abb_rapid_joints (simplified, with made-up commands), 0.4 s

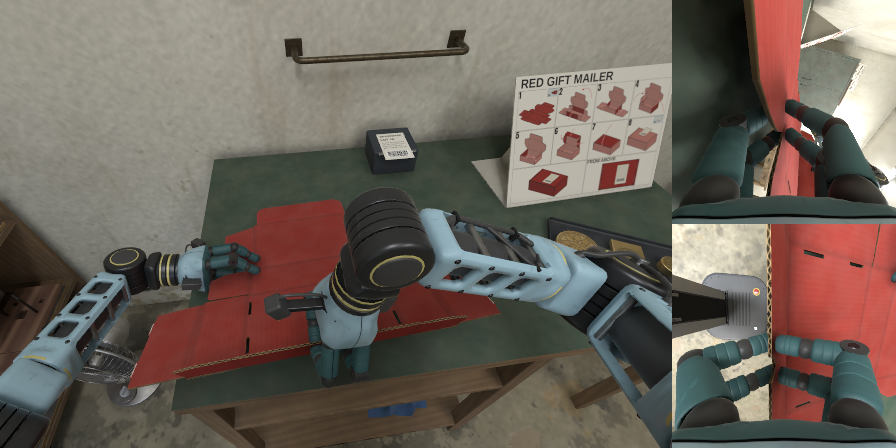R joints 54 31 -61 134 71 -101 86, 306 -20 160, 1 26 -96, 100 9 4, 0, tips 19 -14 108, 19 0 104, -19 0 104, -19 -14 108. L joints 34 28 -37 54 125 -77 90, 521 100 48, 2 -99 -17, 24 -16 96, 0, tips 19 7 130, 19 -6 131, -19 -6 130, -19 7 131. Torso joints 653. Base. Camera 132 -10 592, 66 -9 -75, -14 -99 0
T_ROB_R: MoveAbsJ [54.0,31.0,-61.2,134.2,70.9,-100.9,85.6], v10, fine, tool0;
T_ROB_R: g_MoveTo 0.0;
T_ROB_R: Set_thumb [18.6,-14.3,107.9];
T_ROB_R: Set_index [18.6,-0.4,104.3];
T_ROB_R: Set_middle [-18.6,0.3,104.3];
T_ROB_R: Set_ring [-18.6,-13.5,107.9];
T_ROB_L: MoveAbsJ [34.0,27.5,-37.4,53.9,125.3,-77.2,89.7], v10, fine, tool0;
T_ROB_L: g_MoveTo 0.0;
T_ROB_L: Set_thumb [18.6,6.6,130.3];
T_ROB_L: Set_index [18.6,-6.2,131.3];
T_ROB_L: Set_middle [-18.6,-6.1,130.3];
T_ROB_L: Set_ring [-18.6,7.2,130.5];
Set_torso [653.3];
Set_base [0.0,0.0,0.0];

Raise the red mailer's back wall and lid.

T_ROB_R: MoveAbsJ [53.0,31.3,-63.1,132.8,67.7,-99.0,84.2], v20, fine, tool0;
T_ROB_R: Set_thumb [18.6,-9.3,105.9];
T_ROB_R: Set_index [18.6,-8.4,95.3];
T_ROB_R: Set_middle [-18.6,-8.7,93.3];
T_ROB_R: Set_ring [-18.6,-5.5,104.9];
T_ROB_L: MoveAbsJ [35.5,26.2,-36.2,51.4,124.3,-77.7,80.3], v30, fine, tool0;
T_ROB_L: Set_thumb [18.6,-12.7,119.5];
T_ROB_L: Set_index [18.6,24.8,110.3];
T_ROB_L: Set_middle [-18.6,20.9,112.3];
T_ROB_L: Set_ring [-18.6,-21.7,112.2];
Set_base [-0.1,0.0,0.0];
